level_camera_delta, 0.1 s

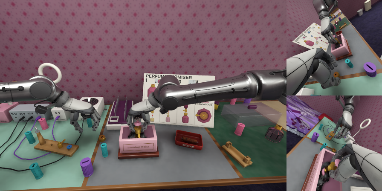R -21 384 445, -3 100 1, -97 -3 23, 19, tips 16 34 133, 26 69 135, 7 69 135, -11 47 60. L -238 372 432, 0 100 0, -92 0 -39, 35, tips 14 -25 134, 25 -77 136, 7 -76 135, -11 -44 71. Base. Camera 1299, 0 44 90, 100 0 0

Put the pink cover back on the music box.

R500504500500500500485t499524491i498486495m500490496r500499500 L500500500500500500499t500500500m500500500r500500500 B500500500
